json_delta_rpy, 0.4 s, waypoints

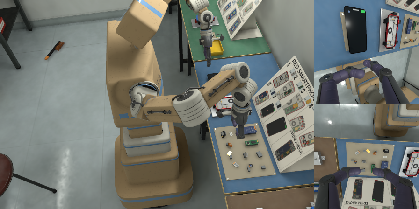R 379 -368 196, -1 1 -100, 1 100 1, 25, tips 0 -21 130, 0 20 131. L 372 108 120, 0 -47 -88, 0 -88 47, 0, tips 0 0 146, 0 -11 109. Base. Camera 87 -1026 1201, 0 64 -77, 99 -10 -9

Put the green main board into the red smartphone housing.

{"right": {"position": {"x": 0.4, "y": -0.2, "z": -0.3}, "grip": 0.19, "thumb": {"thumb_x": 0.0, "thumb_y": 0.1, "thumb_z": 0.3}, "index": {"index_x": 0.0, "index_y": -0.2, "index_z": 0.2}}, "left": {"position": {"x": 0.2, "y": -0.2, "z": -0.3}, "thumb": {"thumb_x": 0.0, "thumb_y": 0.4, "thumb_z": 0.1}, "index": {"index_x": 0.0, "index_y": -0.2, "index_z": -0.1}}, "base": {"forward": 53.4, "left": -13.9, "turn_left": -0.4}}
